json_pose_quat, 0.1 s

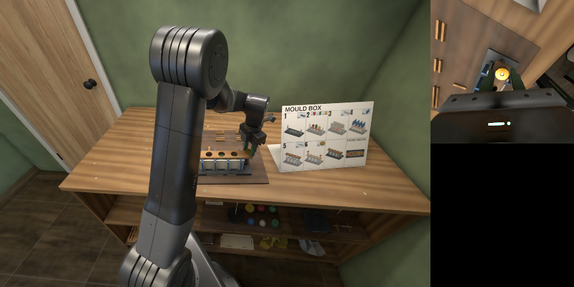R 260 -473 962, 0 1 -100, -100 5 0, 35. Base. Head -34 42. Camera -100 -50 1489, 61 -42 -67, -57 -82 0
{"arm": {"position": [0.260, -0.473, 0.962], "rotation": [0.004, -0.690, 0.724, 0.001], "gripper": 0.035}, "base": [0.000, 0.000, 0.000], "head": [-0.601, 0.731]}

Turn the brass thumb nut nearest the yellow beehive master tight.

{"arm": {"position": [0.260, -0.473, 0.963], "rotation": [0.004, -0.690, 0.724, -0.001], "gripper": 0.022}}
